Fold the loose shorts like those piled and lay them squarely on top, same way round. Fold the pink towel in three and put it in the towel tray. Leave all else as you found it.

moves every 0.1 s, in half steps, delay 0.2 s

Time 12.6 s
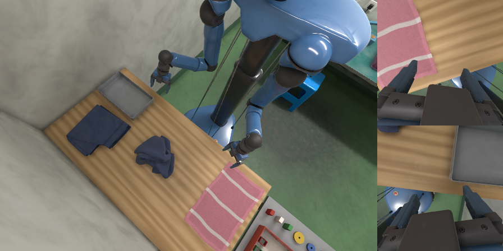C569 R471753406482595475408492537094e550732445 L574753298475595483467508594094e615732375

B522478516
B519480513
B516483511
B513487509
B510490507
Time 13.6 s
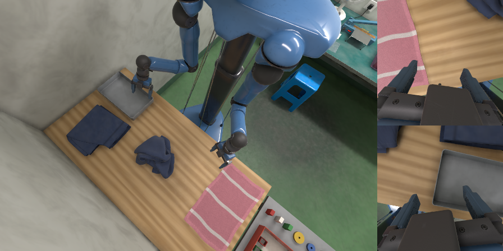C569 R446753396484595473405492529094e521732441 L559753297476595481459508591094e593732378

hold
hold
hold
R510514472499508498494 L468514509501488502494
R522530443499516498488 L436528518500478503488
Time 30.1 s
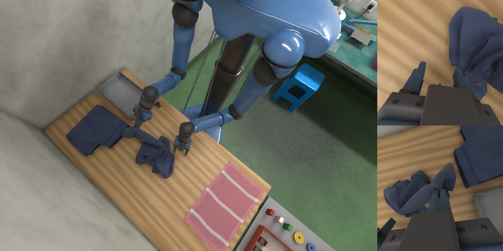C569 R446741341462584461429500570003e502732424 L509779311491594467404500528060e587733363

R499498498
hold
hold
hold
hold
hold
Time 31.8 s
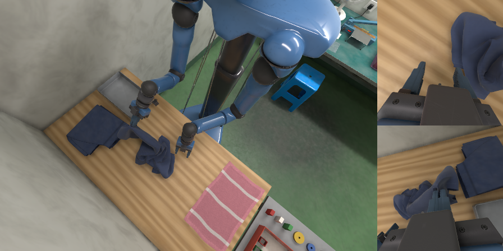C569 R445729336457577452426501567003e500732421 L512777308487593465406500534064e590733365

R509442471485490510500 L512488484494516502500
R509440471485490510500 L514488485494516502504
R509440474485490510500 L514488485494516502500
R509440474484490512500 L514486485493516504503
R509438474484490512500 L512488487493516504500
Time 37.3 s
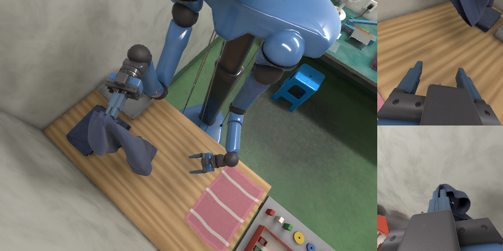C569 R454623301474497403403500526003e477702374 L522757289418557497496500600073e590733368

hold
hold
hold
hold
hold
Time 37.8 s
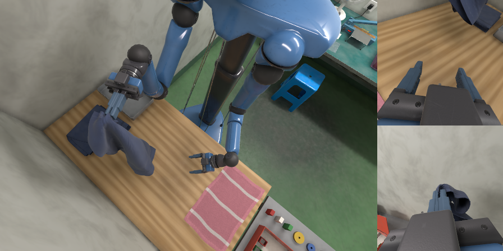C569 R454623301474497403403500526003e477702374 L522757289418557497496500600073e590733368

hold
hold
hold
hold
hold
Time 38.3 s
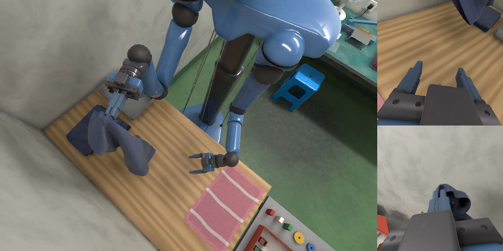C569 R454623301474497403403500526003e477702374 L522757289418557497496500600073e590733368

hold
hold
hold
hold
hold
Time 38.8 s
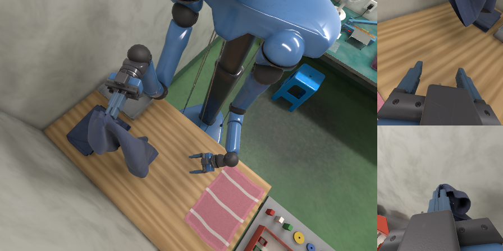C569 R454623301474497403403500526003e477702374 L522757289418557497496500600073e590733368

hold
hold
hold
hold
hold
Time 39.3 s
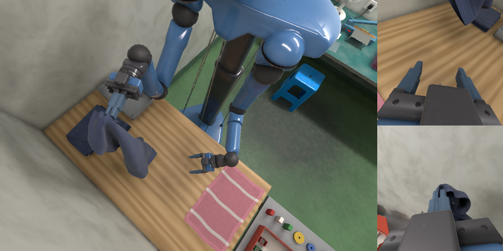C569 R454623301474497403403500526003e477702374 L522757289418557497496500600073e590733368

hold
hold
hold
hold
hold
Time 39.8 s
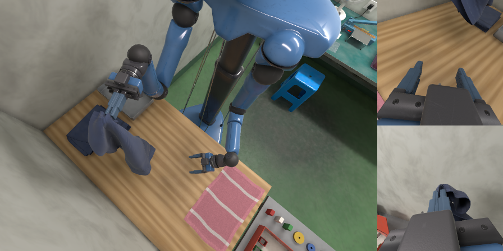C569 R454623301474497403403500526003e477702374 L522757289418557497496500600073e590733368

hold
hold
hold
hold
hold
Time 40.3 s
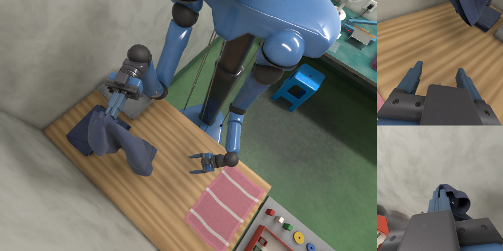C569 R454623301474497403403500526003e477702374 L522757289418557497496500600073e590733368

hold
hold
hold
hold
hold
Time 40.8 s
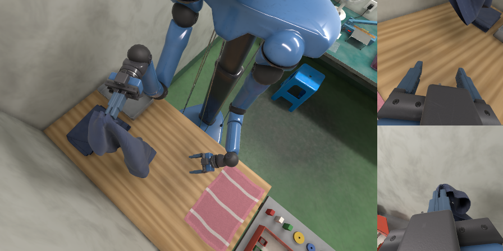C569 R454623301474497403403500526003e477702374 L522757289418557497496500600073e590733368

hold
hold
hold
hold
hold
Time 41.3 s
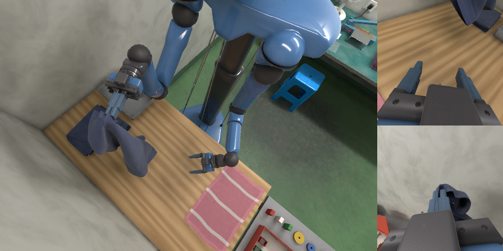C569 R454623301474497403403500526003e477702374 L522757289418557497496500600073e590733368

hold
hold
hold
hold
hold
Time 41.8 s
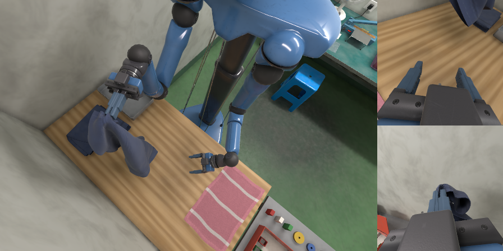C569 R454623301474497403403500526003e477702374 L522757289418557497496500600073e590733368

hold
hold
hold
hold
hold
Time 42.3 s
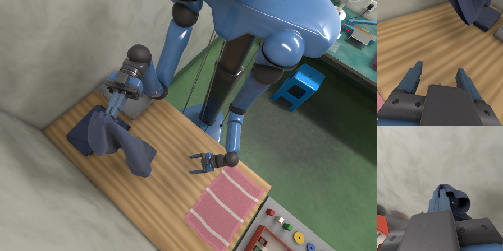C569 R454623301474497403403500526003e477702374 L522757289418557497496500600073e590733368

hold
hold
hold
hold
hold
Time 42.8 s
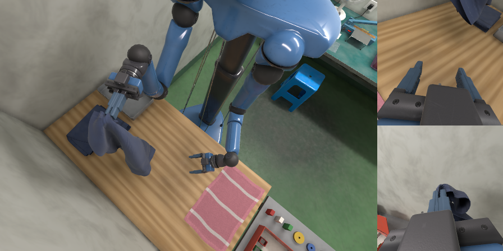C569 R454623301474497403403500526003e477702374 L522757289418557497496500600073e590733368

hold
hold
hold
hold
hold
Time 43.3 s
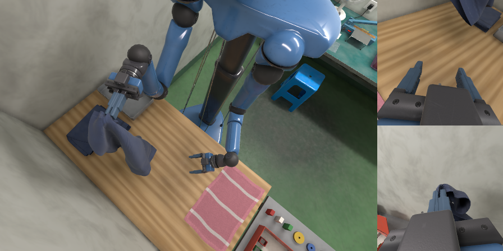C569 R454623301474497403403500526003e477702374 L522757289418557497496500600073e590733368

hold
hold
hold
hold
hold
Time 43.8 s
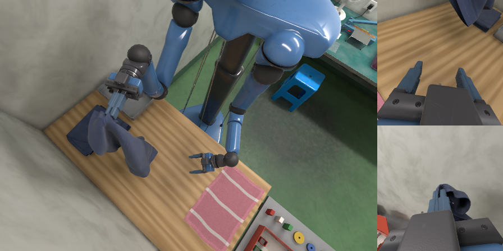C569 R454623301474497403403500526003e477702374 L522757289418557497496500600073e590733368

hold
hold
hold
hold
hold
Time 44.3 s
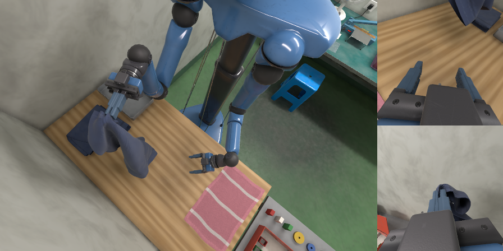C569 R454623301474497403403500526003e477702374 L522757289418557497496500600073e590733368

hold
hold
hold
hold
hold
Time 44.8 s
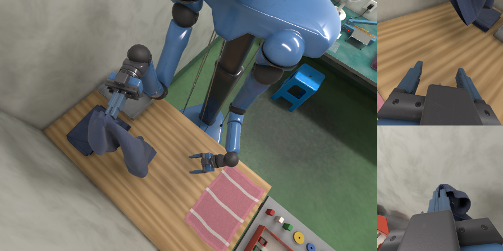C569 R454623301474497403403500526003e477702374 L522757289418557497496500600073e590733368

hold
hold
hold
hold
hold
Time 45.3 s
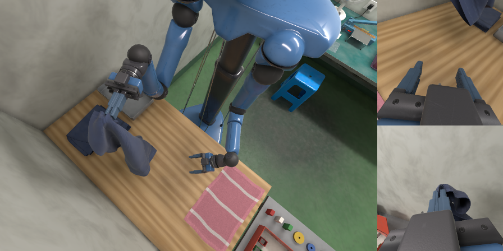C569 R454623301474497403403500526003e477702374 L522757289418557497496500600073e590733368

hold
hold
hold
hold
hold
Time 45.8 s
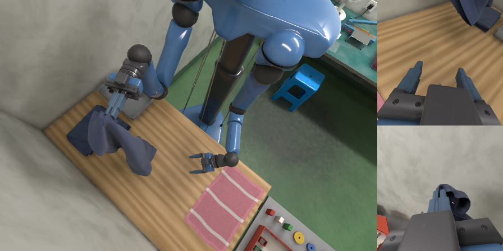C569 R454623301474497403403500526003e477702374 L522757289418557497496500600073e590733368

hold
hold
hold
hold
hold
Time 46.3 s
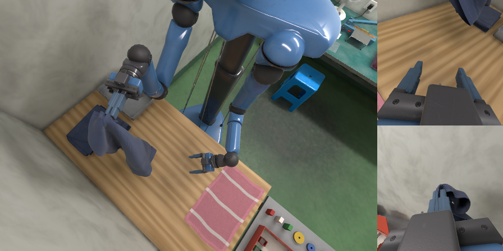C569 R454623301474497403403500526003e477702374 L522757289418557497496500600073e590733368

hold
hold
hold
hold
hold
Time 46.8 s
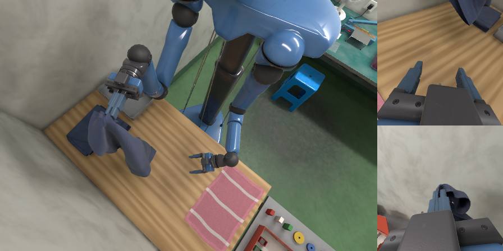C569 R454623301474497403403500526003e477702374 L522757289418557497496500600073e590733368

hold
hold
hold
hold
hold
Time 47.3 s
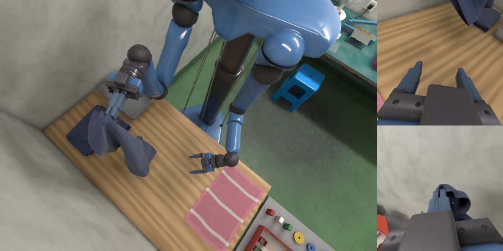C569 R454623301474497403403500526003e477702374 L522757289418557497496500600073e590733368

hold
hold
hold
hold
hold
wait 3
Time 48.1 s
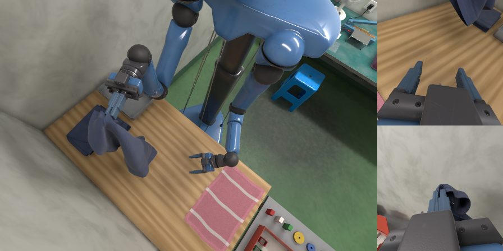C569 R454623301474497403403500526003e477702374 L522757289418557497496500600073e590733368

hold
hold
hold
hold
hold
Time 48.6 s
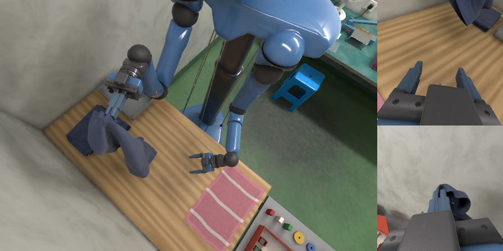C569 R454623301474497403403500526003e477702374 L522757289418557497496500600073e590733368

hold
hold
hold
hold
hold
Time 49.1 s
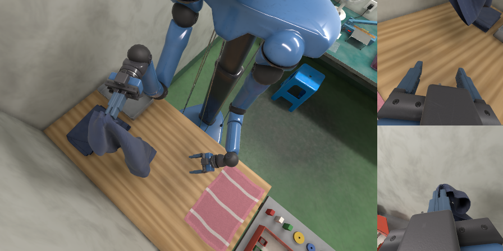C569 R454623301474497403403500526003e477702374 L522757289418557497496500600073e590733368

hold
hold
hold
hold
hold
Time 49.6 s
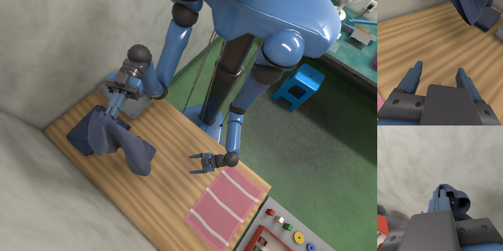C569 R454623301474497403403500526003e477702374 L522757289418557497496500600073e590733368

R501494502 L498498501501500502500
R501492502 L497496503503502503500
R502488499498498501500 L494492502505502506500
R500482497 L491488502509502508500
R502474496497496500500 L487484503512504511500
R503468495 L484480503515506514500
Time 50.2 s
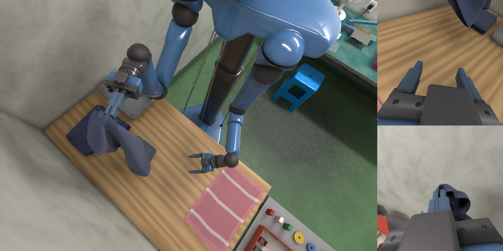C569 R454621300475496403403500525003e477701373 L521756290416555499497497600073e590733367

R503462495498494501500 L483474505517508517500
R503458495498494501500 L480470507521508518500
R502454493497494500500 L477468507523508520500
R503452492497494500500 L476466505524508521500
R503450492497494500500 L476466505525510523500
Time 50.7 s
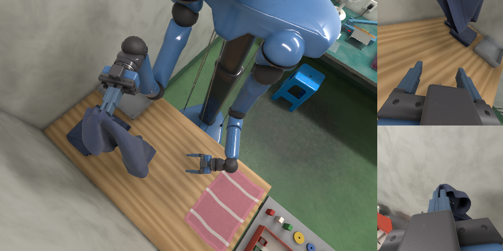C569 R454612299479495402402500521003e473694369 L516750291410541513505480598073e588733362

R503450492497494500500 L476464505525510523500
R503450492498494501500 L477464504524508521500
R503450492498492501500 L477464504524508521500
R502448493497492500500 L478464506525508523500
R502448493497494500500 L478464506525510523500
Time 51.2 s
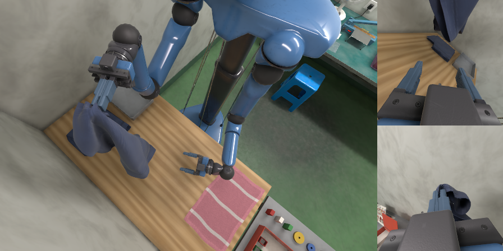C569 R455600296484494401401500516003e469682363 L510741292405519526518462591073e586733354

R505450493497494500500 L477464504525510523500
R505450493498494501500 L479464503525508523497
R503450492498494501500 L479464503523508523497
R503450492497494500500 L480464502523508523500
R502450493497494500500 L479464503525508523500
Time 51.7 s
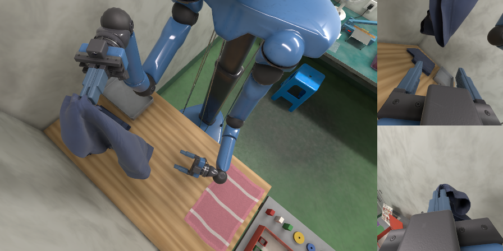C569 R456585293491493401400500509003e465670359 L503730293408488536537446576073e583732348

R503450495497494500500 L480464502525508523500
R503452495497494500500 L481466503523508520500
R503456495497494500500 L483468502521508518500
R503460495498494501500 L486472502519508518500
R502466496498496501500 L489476502516506515500
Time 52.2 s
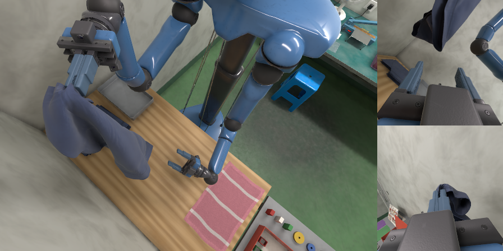C569 R456572291497492400400500503003e463657357 L497721294416461538554440559070e580730344

R503474497497496500500 L490482501513504512500
R503480497 L493486501511504509500
R502484499 L496490501507502505500
R503490500 L497494500503500503500
R501494502 L500496500
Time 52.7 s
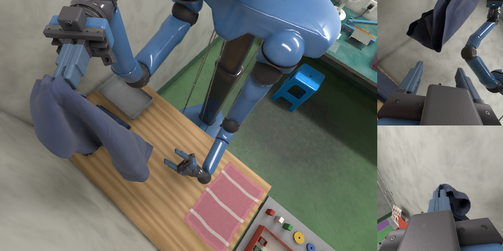C569 R456565290500491400400500500003e461650357 L494716294423447536564440548070e577729341

R501496502
hold
hold
R501498502500498500500
hold
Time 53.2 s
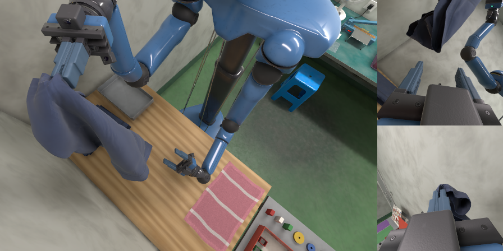C569 R456564289500491400400500500003e461649357 L494715293424446535564440548070e576729341

hold
L503498503
hold
hold
L500500500
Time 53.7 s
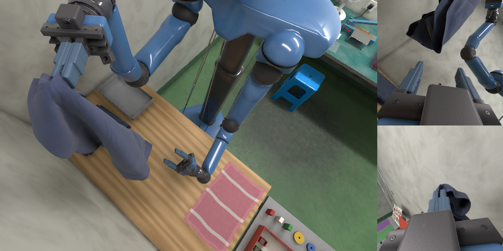C569 R456564289500492400400500499003e461649357 L494715294424446535564440548070e576729342

hold
hold
hold
hold
hold
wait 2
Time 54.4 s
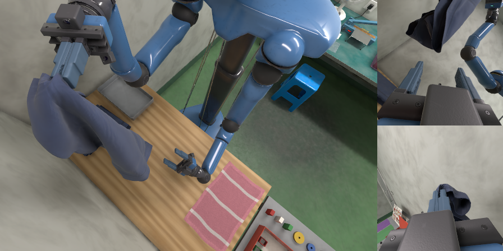C569 R456564289500492400400500500003e461649357 L494715294424446535564440548070e576729341

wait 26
L496494501
L487488501502502499497
L476478503
L464470502502502499500
L456464504502502496500
